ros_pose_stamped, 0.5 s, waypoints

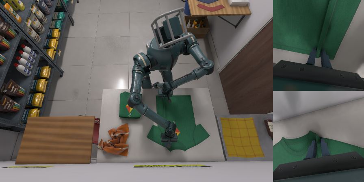R 642 -320 17, 39 -20 -90, -47 -88 0, 17. L 306 -142 14, 0 0 -100, -46 -89 0, 18. Base. Camera 601 -536 1182, -36 17 -92, 47 88 -2
right_pose: {position: {x: 0.6421, y: -0.3197, z: 0.0171}, orientation: {x: 0.946, y: -0.235, z: 0.216, w: 0.051}}
right_gripper: {position: 0.0168}
left_pose: {position: {x: 0.3059, y: -0.1425, z: 0.0144}, orientation: {x: -0.971, y: 0.237, z: 0.000, w: 0.001}}
left_gripper: {position: 0.0179}
base: {forward: 0.0000, left: 0.0000, turn_left: 0.000}

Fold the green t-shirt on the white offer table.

right_pose: {position: {x: 0.6419, y: -0.3208, z: 0.0121}, orientation: {x: 0.949, y: -0.230, z: 0.209, w: 0.055}}
right_gripper: {position: 0.0084}
left_pose: {position: {x: 0.3065, y: -0.1418, z: 0.0115}, orientation: {x: -0.972, y: 0.236, z: -0.002, w: 0.001}}
left_gripper: {position: 0.0126}
base: {forward: -0.0002, left: 0.0002, turn_left: 0.000}
